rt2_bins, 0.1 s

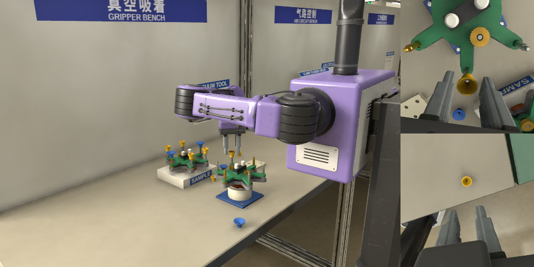R 248 -605 197, 0 0 -100, -22 -98 0, 24. L 456 -35 158, 0 0 -100, 70 71 0, 35. Base. Camera -254 926 585, 64 -71 -29, -75 -67 -3

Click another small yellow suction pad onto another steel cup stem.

0 128 128 128 128 128 128 191 129 128 137 128 128 126 161 128 128 128
